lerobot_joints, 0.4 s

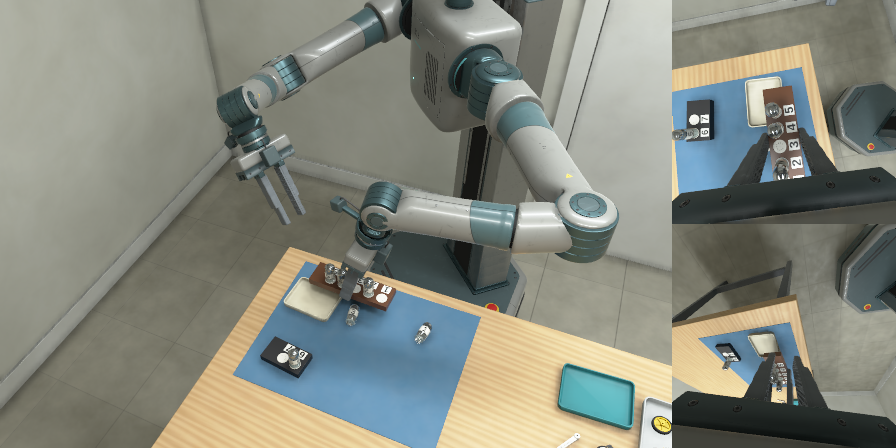R joints 76 -12 -59 65 -94 89 137, 565 290 996, -25 51 -82, -90 -43 0, 33. L joints 91 86 -91 120 -88 75 -10, 483 458 918, 18 -18 -97, -70 -72 0, 54. Torso joints 657. Camera 713 1228 1891, -18 -69 -70, -95 30 -5
{"right_j1.pos": 76.4, "right_j2.pos": -11.8, "right_j3.pos": -58.7, "right_j4.pos": 65.4, "right_j5.pos": -93.5, "right_j6.pos": 89.0, "right_j7.pos": 136.9, "right_grip.pos": 26, "left_j1.pos": 91.2, "left_j2.pos": 85.8, "left_j3.pos": -91.4, "left_j4.pos": 120.1, "left_j5.pos": -87.6, "left_j6.pos": 74.9, "left_j7.pos": -10.1, "left_grip.pos": 42, "t1.pos": 656.7}

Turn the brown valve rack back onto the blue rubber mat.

{"right_j1.pos": 76.4, "right_j2.pos": -11.8, "right_j3.pos": -58.7, "right_j4.pos": 65.4, "right_j5.pos": -93.5, "right_j6.pos": 89.0, "right_j7.pos": 136.8, "right_grip.pos": 26, "left_j1.pos": 89.3, "left_j2.pos": 91.9, "left_j3.pos": -89.4, "left_j4.pos": 109.8, "left_j5.pos": -86.8, "left_j6.pos": 75.2, "left_j7.pos": -14.3, "left_grip.pos": 33, "t1.pos": 656.8}
